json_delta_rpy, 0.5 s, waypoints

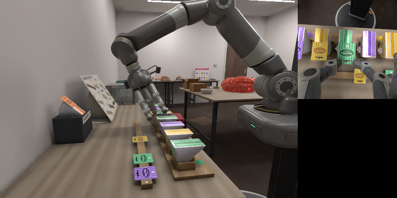R 555 62 911, -39 -12 -91, -31 95 1, 25, tips 0 -25 176, 30 115 165, 0 23 178, -30 115 164. Base. Camera 453 681 1071, 18 -96 -19, -98 -18 -1

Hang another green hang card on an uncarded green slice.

{"arm": {"position": {"x": -2.5, "y": -6.9, "z": -13.3}, "rotation": {"roll": -0.3, "pitch": 0.2, "yaw": 0.0}, "grip": 0.07, "thumb": {"thumb_x": 0.0, "thumb_y": 2.0, "thumb_z": -0.7}, "index": {"index_x": 0.0, "index_y": 0.7, "index_z": -0.7}, "middle": {"middle_x": 0.0, "middle_y": -3.0, "middle_z": -1.0}, "ring": {"ring_x": 0.0, "ring_y": 0.1, "ring_z": -0.1}}}
